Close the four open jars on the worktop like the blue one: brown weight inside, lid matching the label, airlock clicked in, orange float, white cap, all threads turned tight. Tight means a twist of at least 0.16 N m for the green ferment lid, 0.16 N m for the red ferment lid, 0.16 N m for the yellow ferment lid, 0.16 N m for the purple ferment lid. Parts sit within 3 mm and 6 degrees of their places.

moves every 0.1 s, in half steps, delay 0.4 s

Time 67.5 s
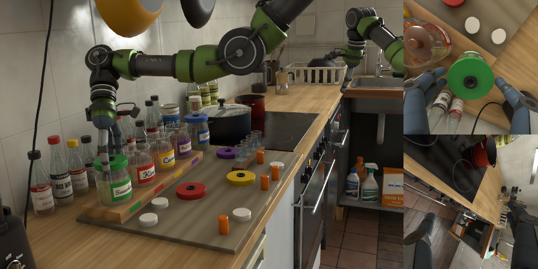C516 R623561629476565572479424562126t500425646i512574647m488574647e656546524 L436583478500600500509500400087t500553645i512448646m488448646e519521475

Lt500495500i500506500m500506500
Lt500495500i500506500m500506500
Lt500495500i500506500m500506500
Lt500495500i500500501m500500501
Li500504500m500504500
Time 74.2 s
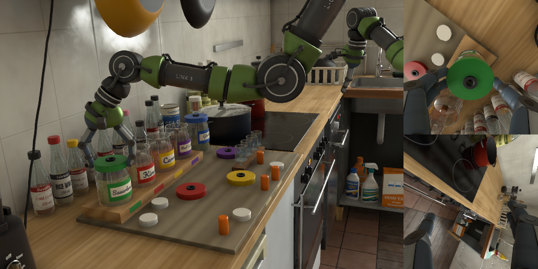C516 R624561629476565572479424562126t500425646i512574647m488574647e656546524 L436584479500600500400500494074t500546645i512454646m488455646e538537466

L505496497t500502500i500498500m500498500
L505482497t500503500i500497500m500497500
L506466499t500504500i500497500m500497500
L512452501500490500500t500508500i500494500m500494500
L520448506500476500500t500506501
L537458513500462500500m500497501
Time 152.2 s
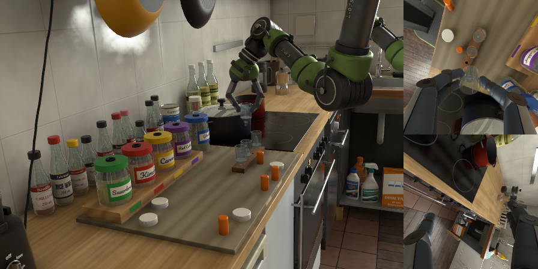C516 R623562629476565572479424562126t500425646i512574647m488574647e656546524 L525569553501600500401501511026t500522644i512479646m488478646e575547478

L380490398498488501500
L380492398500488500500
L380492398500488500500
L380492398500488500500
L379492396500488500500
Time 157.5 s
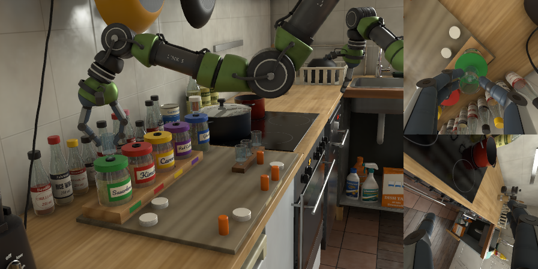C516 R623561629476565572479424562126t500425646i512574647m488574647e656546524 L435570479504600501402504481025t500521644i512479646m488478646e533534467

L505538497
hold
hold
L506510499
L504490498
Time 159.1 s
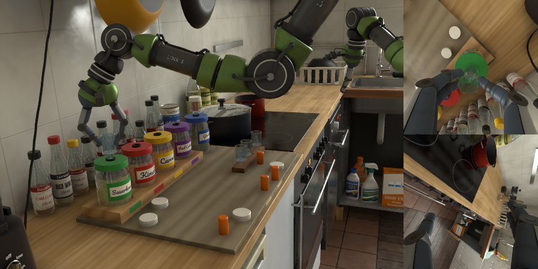C516 R623561629476565572479424562126t500425646i512574647m488574647e656546524 L435570479505600501402505481025t500521643i512478646m488478646e533534467

L504488500t500502499i500496499m500496499
L505470502t500505500i500494500m500494500
L512440507500502500500t500507501
L528418517500506500500t500507502
L559426536500508500500t500503501
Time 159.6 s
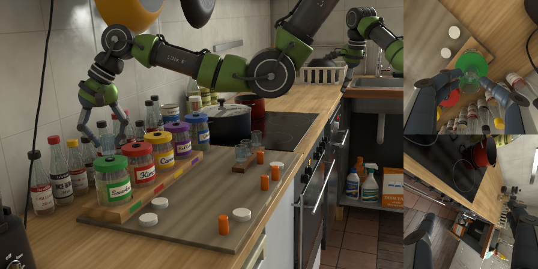C516 R623561629476565572479424562126t500425646i512574647m488574647e656546524 L435570479504600501402505481033t500525644i512475646m488475646e533534467

L588450555500510500500t500500501i500499500
L611482569501510502500
L620504575501510502500
L624520578498510501500
L623530576498508501500
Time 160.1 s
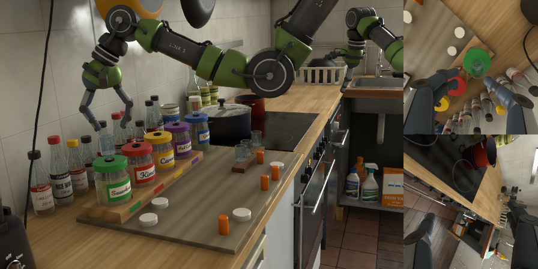C516 R623561629476565572479424562126t500425646i512574647m488574647e656546524 L444558485504600501401504485044t500532645i512470646m488470646e535535469

L621536577500508500500
L620538575500508500500
L619542574500510500500
L619544574500510500500
L618546575501508502500
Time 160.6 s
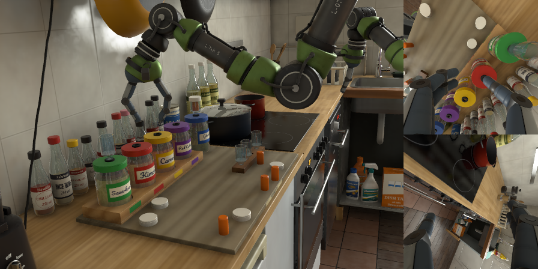C516 R623561629476565572479424562126t500425646i512574647m488574647e656546524 L467563500503600500400503491044t500531646i512470646m488470646e553543471

L618548575503508501500
L617550573501508502500
L617552573500508500500
L616554571500508500500
L614556572500510500500
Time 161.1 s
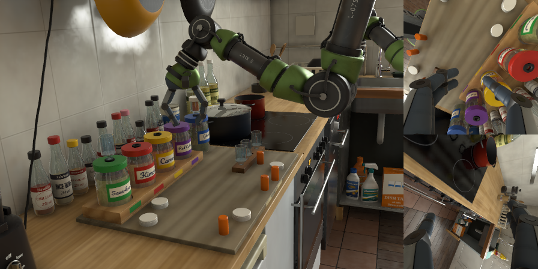C516 R623561629476565572479424562126t500425646i512574647m488574647e656546524 L490571515502600500400502497044t500531646i512470646m488470646e570548469

L611556569502510499500
L604556564503510501500
L584548551503508501500
L561540535501508502500
L536524520
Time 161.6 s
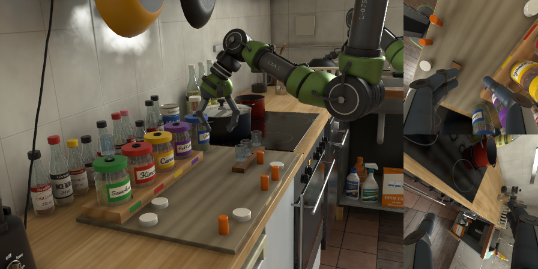C516 R623561629476565572479424562126t500425646i512574647m488574647e656546524 L511582529501600499400501503044t500531646i512470646m488470646e580549464

hold
L508504503
hold
L502500499
hold
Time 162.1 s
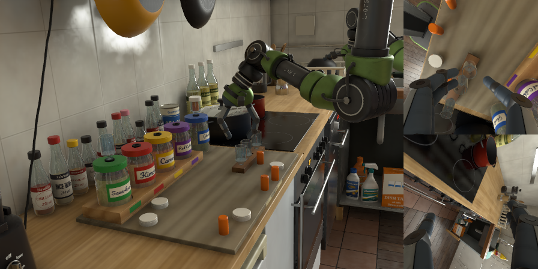C516 R623561629476565572479424562126t500425646i512574647m488574647e656546524 L521588535500600500400500507044t500531646i512470646m488470646e583549462

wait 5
L500500496
hold
hold
hold
hold
L501510497
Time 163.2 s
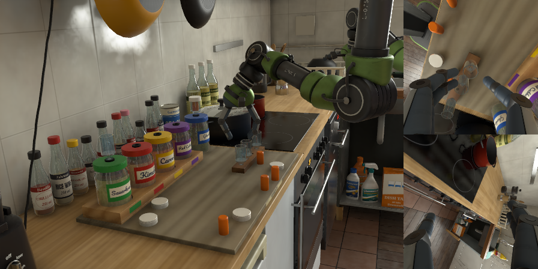C516 R623561629476565572479424562126t500425646i512574647m488574647e656546524 L521589535500600500400500507044t500531646i512470646m488470646e583549462

L501522497
L501544497
L501560497
L501560497
L503550496
L503530496
hold
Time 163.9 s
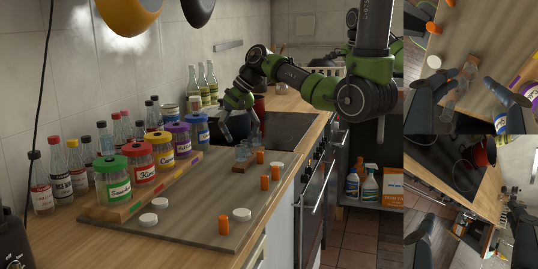C516 R623561629476565572479424562126t500425646i512574647m488574647e656546524 L521593535500600500400500507044t500531646i512470646m488470646e583550461

hold
hold
hold
Lt500496500i500504500m500504500
Lt500495500m500505500
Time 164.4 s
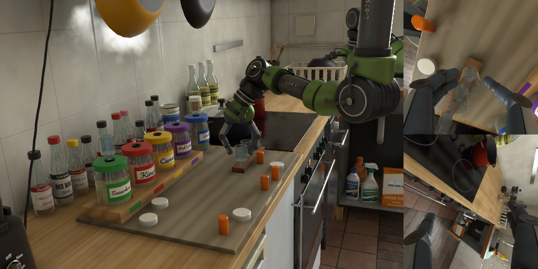C516 R623561629476565572479424562126t500425646i512574647m488574647e656546524 L521600535500600500400500507044t500531646i512470646m488470646e584550460

Lt500495500i500504500m500505500
Lt500495500i500504500m500505500
Lt500495500i500504500m500505500
Lt500495500i500504500m500505500
Lt500500499i500504500m500499500
Lt500501500i500504501
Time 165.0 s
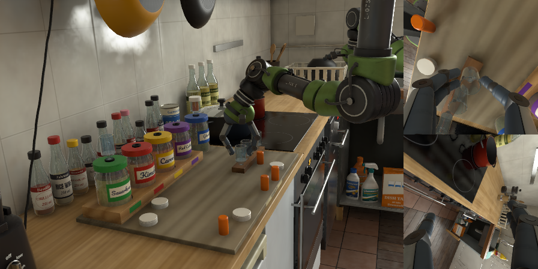C516 R623561629476565572479424562126t500425646i512574647m488574647e656546524 L521601535500600500400500507032t500525646i512475646m488476647e584550460

Li500504500m500500499
Lt500490497i500505498m500508498
Lt500482494i500509497m500513497
Lt500487496i500505498m500509498
Lt500487496i500508497m500511497
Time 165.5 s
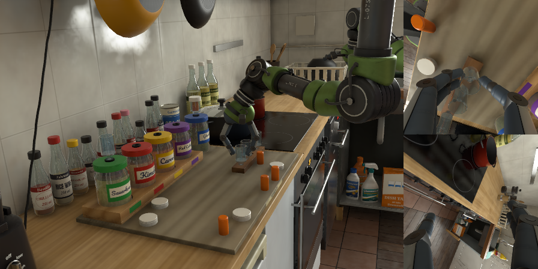C516 R623561629476565572479424562126t500425646i512574647m488574647e656546524 L521601535500600500400500507030t500525646i512479647m488476646e584550460

Lt500486495i500510496m500514496
L502496499t500485495i500512496m500515496
L500486500t500484494m500515495
L496470495500498500500m500516495
L471452485t500483494i500512496
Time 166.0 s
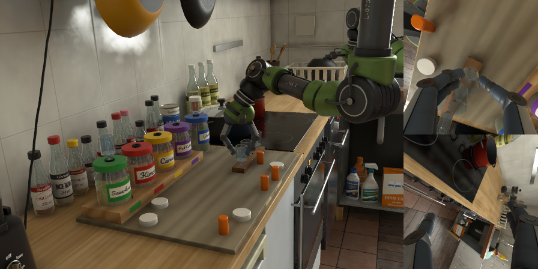C516 R623561629476565572479424562126t500425646i512574647m488574647e656546524 L521601535500600500400500507027t500522645i512479646m488476647e584550460

L441436473502496499500
L413428462i500513496m500517495
L397424456499496498500t500482493
L391426452m500517494
L388426452499498498500i500514495m500518494
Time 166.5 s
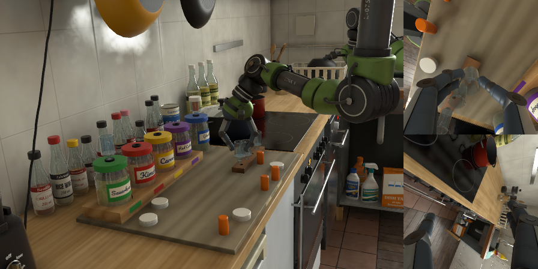C516 R623561629476565572479424562126t500425646i512574647m488574647e656546524 L517595533500600500400500506026t500522645i512480646m488476647e583550461

L387428450500498500500t500481493
L386428448500498500500m500519494
L386430448500496500500
L385432449t500480492i500515494m500519493
L382436448m500520493
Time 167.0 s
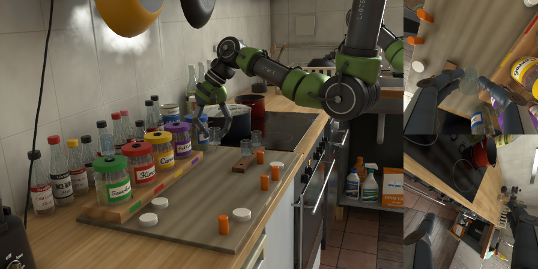C516 R623561629476565572479424562126t500425646i512574647m488574647e656546524 L494579524502600500400502504026t500521645i512480646m488476647e574549468

L382438448500498500500t500479492
L381442446500496500500i500515495
L379448447
L379462447500496500500
L387478450
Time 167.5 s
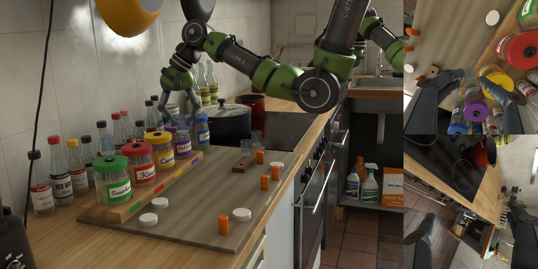C516 R623561629476565572479424562126t500425646i512574647m488574647e656546524 L474568515503600500400503503026t500521645i512480646m488477646e559545474

L412498460500496500500
L442514472
L473518486
L491512495
hold
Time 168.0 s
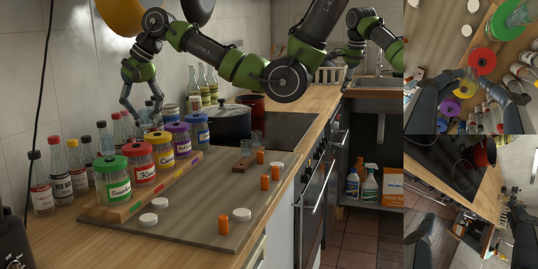C516 R623561629476565572479424562126t500425646i512574647m488574647e656546524 L450562505504600501400504500026t500521645i512480646m488477646e542538476

L502500499
hold
hold
hold
hold
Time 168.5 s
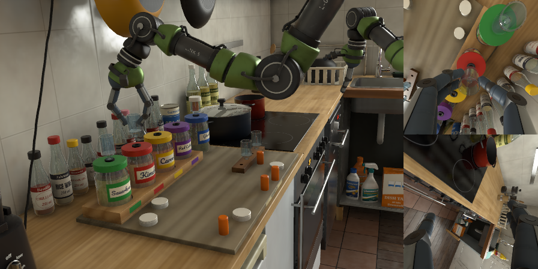C516 R623561629476565572479424562126t500425646i512574647m488574647e656546524 L448564504503600501400503500026t500521645i512480646m488477646e540537475

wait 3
L504496500
hold
Lt500480492m500521492
hold
hold
L501508497502500499500
L500518496
L500526496503500496500
L501528497
L501520497
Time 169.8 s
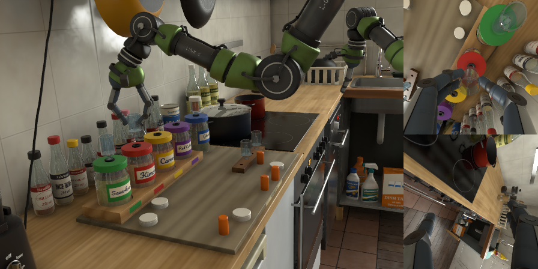C516 R623561629476565572479424562126t500425646i512574647m488574647e656546524 L448564504503600501400503500026t500522645i512480646m488477646e540537475

hold
hold
hold
hold
Lt500471487i500522491m500528488
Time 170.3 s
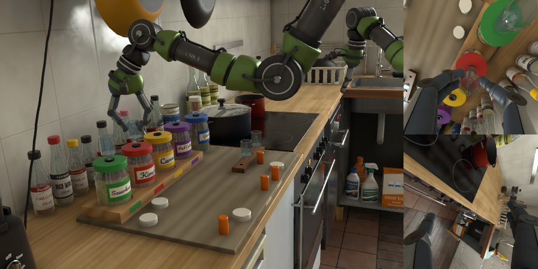C516 R623561629476565572479424562126t500425646i512574647m488574647e656546524 L447569504505600502400505500026t500522645i512480646m488477646e540537474

Lt500469485i500524490m500529487
Lm500530487
L504500500
L504508500
L504518500
L504526498
L505528497
L505534497
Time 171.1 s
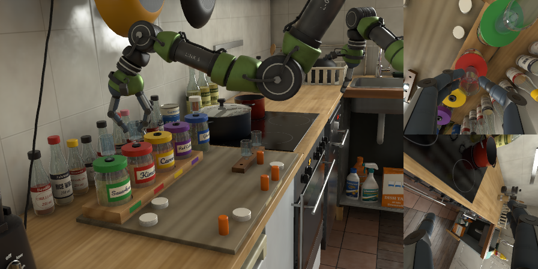C516 R623561629476565572479424562126t500425646i512574647m488574647e656546524 L448569504505600502400505500025t500521644i512481646m488477646e541537474

L505540497
L505540497499500498500t500468483i500524490m500528489
hold
hold
hold
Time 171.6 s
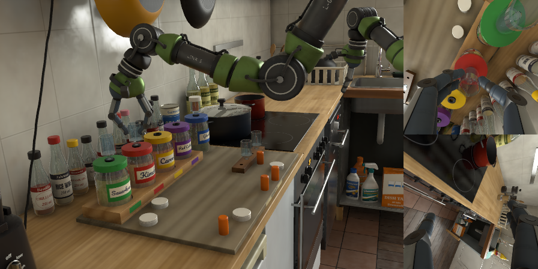C516 R624561629476565572479424562126t500425646i512574647m488574647e656546524 L448571503503600502400503500025t500521644i512481645m488477646e541537474

L504510498
L502490499
L502486499
hold
L504488500
hold
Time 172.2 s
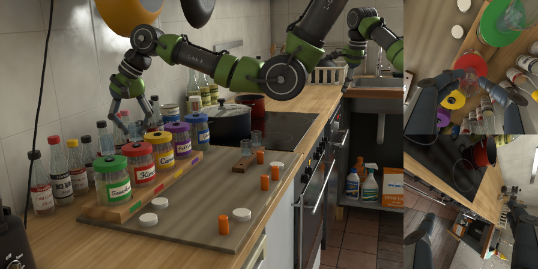C516 R624562629476565572479424562126t500425646i512574647m488574647e656546524 L448571503504600502400504500024t500521643i512481645m488477646e541537474

hold
hold
L502498499t500472487i500523491m500526490
L502504499t500487495i500511496m500512496
Lt500501500i500499500m500500501
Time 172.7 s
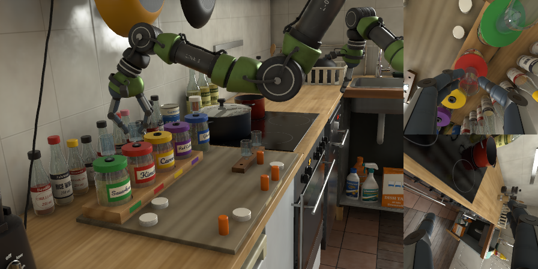C516 R623561629476565572479424562126t500425646i512574647m488574647e656546524 L448570503505600502400505500025t500521643i512480646m488476646e541538474

L504500498t500502500i500498500m500498500
L504488500t500502500i500497500m500497500
L505470502t500502500i500496500m500496500
L512440507t500506501i500492500m500495500
L529418515t500507501
